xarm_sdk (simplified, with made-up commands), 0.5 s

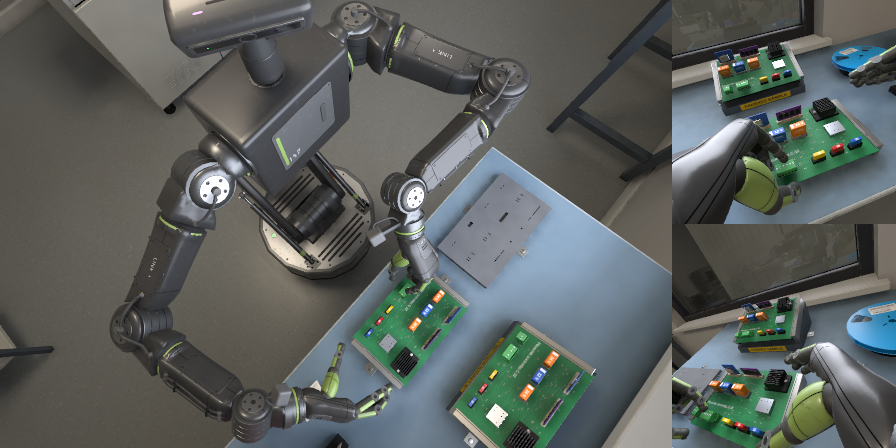R 498 -282 104, -2 85 -53, 100 3 1, 96, tips 15 -12 123, 21 106 124, 4 106 125, -13 107 122, -28 104 102. L 448 -97 73, 0 -45 -89, -100 1 0, 16, tips 15 -26 125, 14 -70 126, 6 -44 74, -10 -41 66, -22 -39 59. Base. Camera 433 -226 842, -23 17 -96, 74 67 -6
right.set_servo_cartesian([498.1, -281.8, 103.6, 179.4, -58.3, 92.0])
right.set_gripper_position(850)
right.move_thumb(14.9, -12.0, 123.1)
right.move_index(21.1, 105.6, 124.2)
right.move_middle(4.0, 106.3, 125.3)
right.move_ring(-12.5, 106.7, 121.6)
right.move_little(-28.1, 104.4, 102.2)
left.set_servo_cartesian([448.2, -96.6, 72.9, -179.7, -26.8, -90.7])
left.set_gripper_position(140)
left.move_thumb(15.3, -25.8, 124.6)
left.move_index(14.2, -69.5, 126.4)
left.move_middle(5.8, -43.6, 74.2)
left.move_ring(-9.7, -40.7, 66.3)
left.move_little(-21.7, -39.5, 59.3)
base.move(0.0, 0.0, 0.0)

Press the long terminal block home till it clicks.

right.set_servo_cartesian([494.3, -283.6, 107.3, 179.3, -58.3, 92.0])
left.set_servo_cartesian([449.0, -96.8, 83.8, -179.9, -26.8, -90.6])
left.set_gripper_position(147)
left.move_thumb(15.4, -25.0, 124.6)
left.move_index(15.4, -69.4, 125.5)
left.move_middle(5.7, -43.8, 74.3)
left.move_ring(-9.8, -40.6, 65.8)
left.move_little(-20.7, -39.6, 58.9)
